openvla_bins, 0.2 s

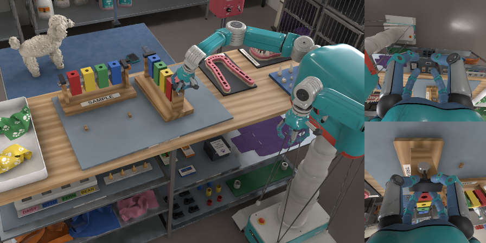R -14 -168 1719, -33 51 79, -90 -42 -11, 29, tips 0 -23 122, 24 0 122, 0 19 122, -18 0 122. L 377 56 1284, -5 72 69, -25 66 -71, 36, tips 0 24 123, 25 0 123, 0 -25 123, -25 0 124. Base. Camera 1256, 6 -72 -69

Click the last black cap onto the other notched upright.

127 129 129 109 135 119 29 128 128 128 128 128 128 128 128 128 128 128 129 128 128 128 128 128 128 73 128 128 128 128 128 128 128 128 128 128 128 128 128 128 128
